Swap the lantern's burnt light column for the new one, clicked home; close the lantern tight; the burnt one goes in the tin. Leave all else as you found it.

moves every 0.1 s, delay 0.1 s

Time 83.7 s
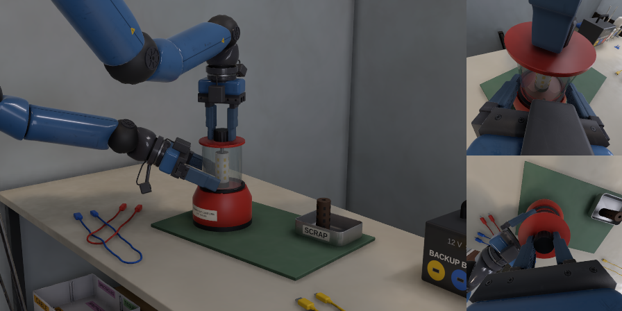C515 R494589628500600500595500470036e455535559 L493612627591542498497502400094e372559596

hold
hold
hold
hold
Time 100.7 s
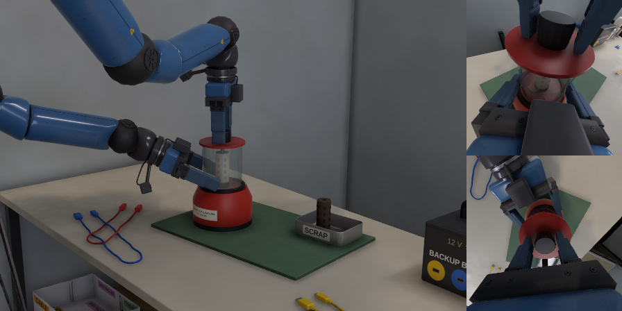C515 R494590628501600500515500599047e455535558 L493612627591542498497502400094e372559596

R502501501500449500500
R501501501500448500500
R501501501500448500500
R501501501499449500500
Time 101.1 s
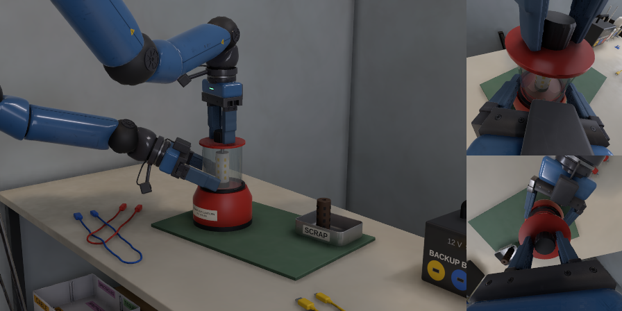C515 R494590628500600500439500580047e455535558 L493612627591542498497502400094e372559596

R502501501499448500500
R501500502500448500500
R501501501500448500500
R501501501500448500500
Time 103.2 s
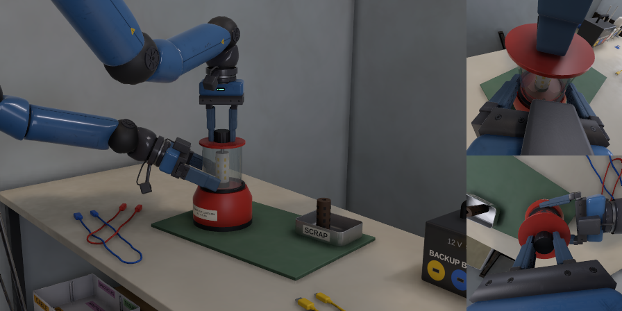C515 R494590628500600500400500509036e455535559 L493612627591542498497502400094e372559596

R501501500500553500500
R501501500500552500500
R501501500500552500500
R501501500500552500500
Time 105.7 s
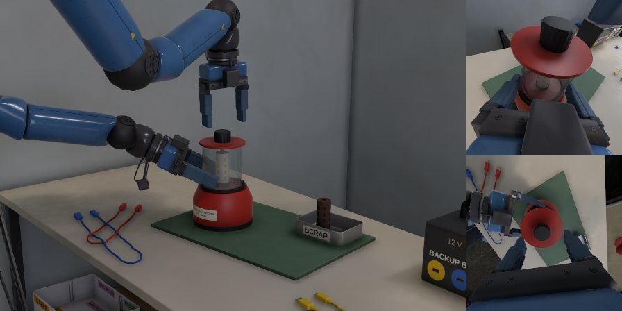C515 R496579627503600506588494548076e454538556 L491610628590543498497500400094e369559595

R511493485515500492500 L479496499
R512493486515500492504 L479497500500500501500
R512493486514500492500 L478495501500500503500
R511493486515500492504 L477493501500500505500
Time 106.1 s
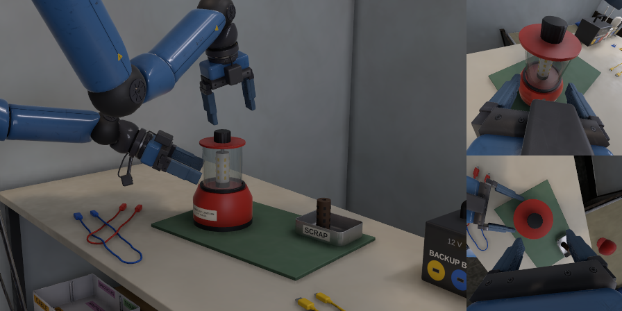C515 R500574621514596525586476545084e450547542 L482608628590543498498500400094e362560591

R510493486515500491500 L476492500500500507500
R511492485515500491504 L475490499500500509500
R511491485515500492500 L475490500500500509500
R510492486514500492500 L477491500500500509500
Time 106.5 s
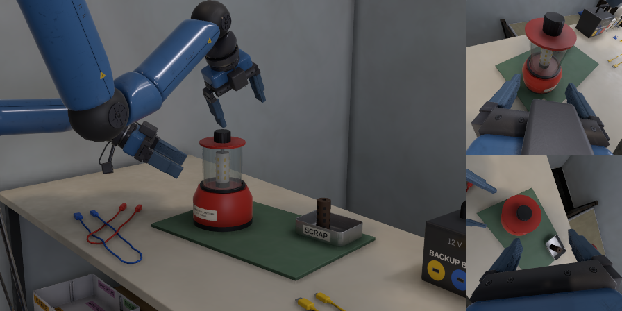C515 R506571614527583548581453536092e444554528 L470604628585553498498500400094e354560587

R508494489511501494500 L482493501500500507500
R506495493508501496500 L487495501500500505500
R503497497
R501500499501500499500 L499499500
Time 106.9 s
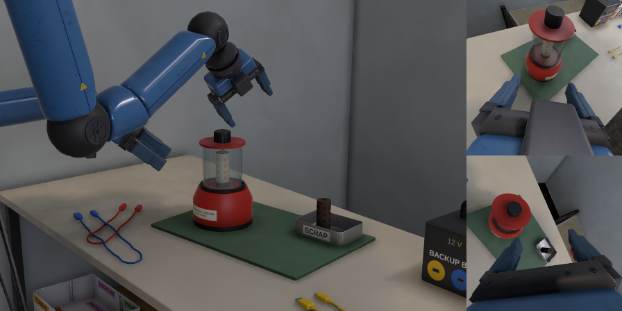C515 R509567609535571562576440526092e438558519 L462601628579562498498500400094e350559584

L500500500
hold
hold
hold
R499499499
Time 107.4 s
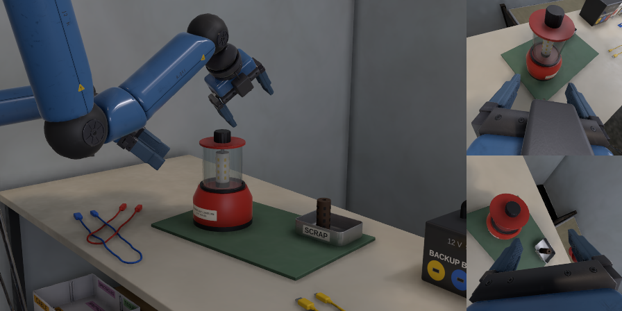C515 R509567609536570562575439525092e438558518 L462601628578562498498500400094e350559584

R498499498 L501500499
hold
R500499500
hold
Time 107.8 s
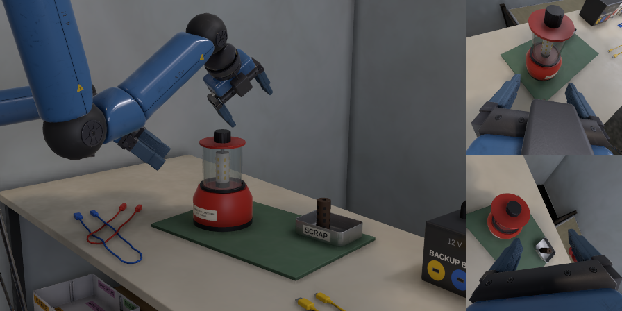C515 R509567608536570562575439525092e437558518 L462601628578562498498500400094e350559584

hold
hold
hold
hold
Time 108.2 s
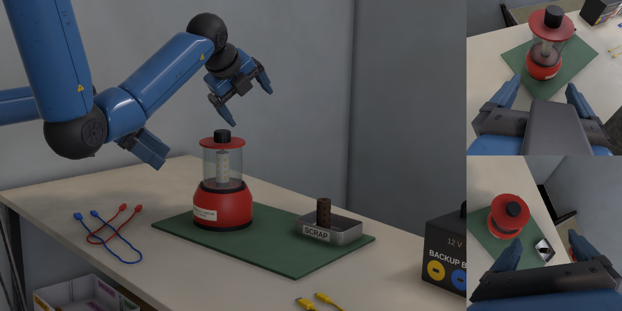C515 R509567608536570562575439525092e438558518 L462601628578562498498500400094e350559584

hold
hold
hold
hold
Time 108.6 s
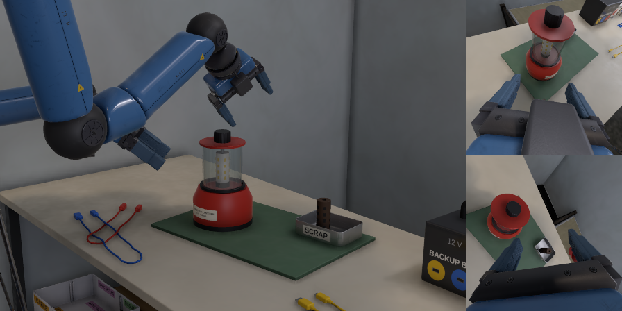C515 R509567608536570562575439525092e438558518 L462601628578562498498500400094e350559584

done
